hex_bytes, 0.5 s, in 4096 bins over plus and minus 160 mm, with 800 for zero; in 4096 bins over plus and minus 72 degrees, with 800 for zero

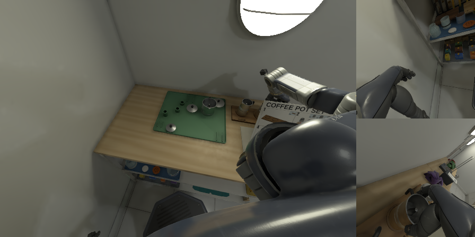R 531 542 508, 0 100 0, 98 0 19, 62, tips 14 7 124, 23 85 125, 6 84 125, -10 43 56, -22 42 51. L -377 857 -126, 0 100 0, 50 0 -87, 96, tips 15 12 123, 21 -106 124, 4 -106 125, -13 -107 122, -28 -104 102. Base. Camera 1459, 0 80 60, 100 0 0

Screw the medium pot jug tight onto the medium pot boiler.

7FB8018507F57FE5E282C8008008008008008008008008008008008008008008007FF8057FF800800800000800800800800800800800800800800800800800800800800800800
